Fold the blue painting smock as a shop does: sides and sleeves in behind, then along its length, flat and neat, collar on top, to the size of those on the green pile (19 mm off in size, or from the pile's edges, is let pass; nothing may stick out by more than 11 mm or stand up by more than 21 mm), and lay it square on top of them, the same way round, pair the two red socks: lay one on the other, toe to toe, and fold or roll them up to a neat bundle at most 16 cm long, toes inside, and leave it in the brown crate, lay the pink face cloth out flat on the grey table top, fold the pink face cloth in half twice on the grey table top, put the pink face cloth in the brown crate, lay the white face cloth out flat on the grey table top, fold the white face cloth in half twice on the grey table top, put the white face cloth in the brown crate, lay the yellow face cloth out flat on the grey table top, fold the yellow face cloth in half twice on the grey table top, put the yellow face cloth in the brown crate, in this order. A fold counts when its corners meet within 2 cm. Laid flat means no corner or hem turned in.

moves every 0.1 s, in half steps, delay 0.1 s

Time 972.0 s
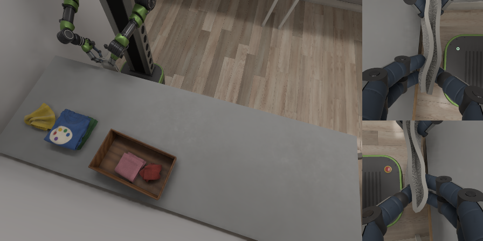C570 R355749453546583467472478406003t500487648i512507648m488507648e328675537 L378749446444583497527522594002t500513647i512495647m488492648e446675502

R489514468502500498500 L491514468
R490508466 L490508464
R488504463 L490504464
R488502463 L488502463
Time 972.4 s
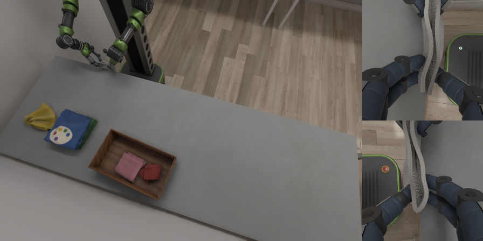C570 R353752446546583468472480406003t500487648i512507648m488507648e328677528 L376752439444583498528521594002t500513647i512495647m488492648e441677495

R488502461 L488500461
R488502461 L488502461
R488502461 L488502461
R488502463 L488502463
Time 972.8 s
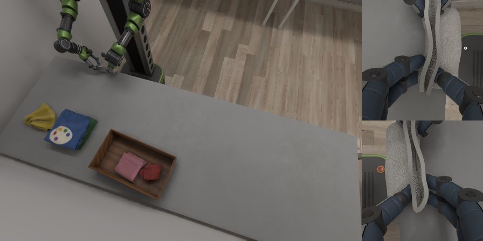C570 R352753440546583469472480406003t500487648i512507648m488507648e328678523 L374753433444583498528521594002t500513647i512495647m488492648e439678490

R488500461 L488500461
R489500459 L489500459
R489500458 L487500457
R487500457 L487500457
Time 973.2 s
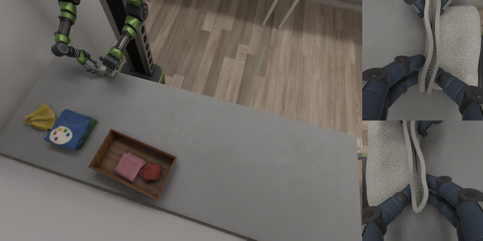C570 R349753432546583469472480406003t500487648i512507648m488507648e327679515 L372753425444583498528521594002t500513647i512495647m488492648e435679484

R487498457 L487498457
R487498457 L487498459500500500500
R487500459 L487498457
R487500457 L487500457
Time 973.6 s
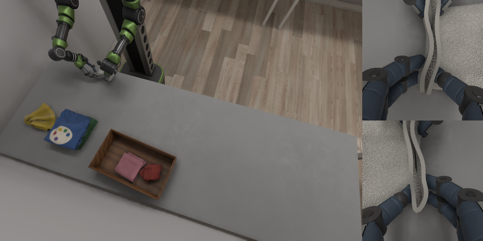C570 R347753424546583469472480406003t500487648i512507648m488507648e327679507 L369753417444583498528521594002t500513647i512495647m488492648e432679477

R487500457 L487500457
R487498457 L487500457
R487498457 L487498457
R487498459 L489498459
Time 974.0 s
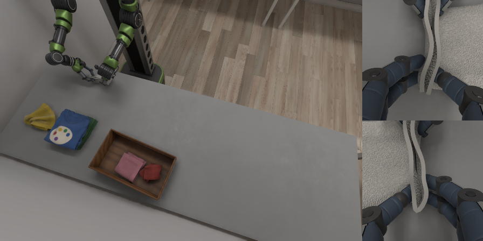C570 R344754415546583469472480406003t500487648i512507648m488507648e325678497 L367753408444583498528521594002t500513647i512495647m488492648e427678467

R492500474 L492498474
R496500489
hold
hold
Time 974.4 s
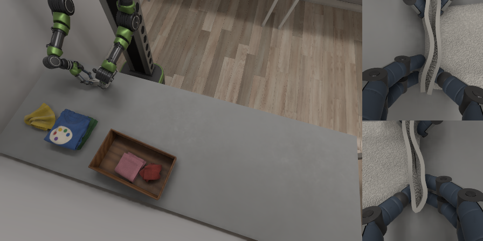C570 R343754410546583469472480406003t500487648i512507648m488507648e324677493 L365753404444583498528521594002t500513647i512495647m488492648e426677464

hold
hold
hold
hold
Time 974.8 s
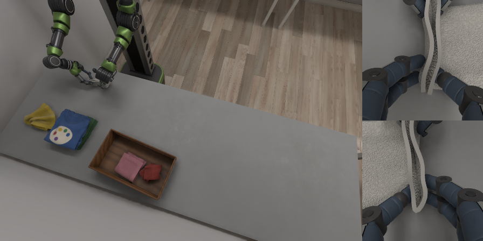C570 R343754411546583468472480406003t500487648i512507648m488507648e324677493 L365753404444583498528521594002t500513647i512495647m488492648e426677464

R502498502
hold
hold
hold
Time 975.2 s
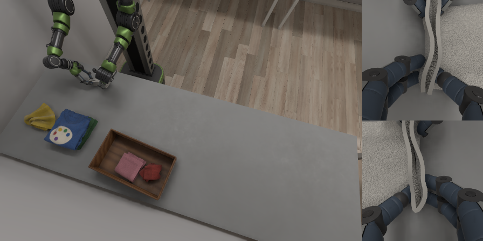C570 R343754411546583468472480406003t500487648i512507648m488507648e324677493 L365753404444583498528521594002t500513647i512495647m488492648e426677464

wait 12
R494500485 L494500485
R491500470 L489500468
R487500457 L487500455
R486498453498500502500 L488498453
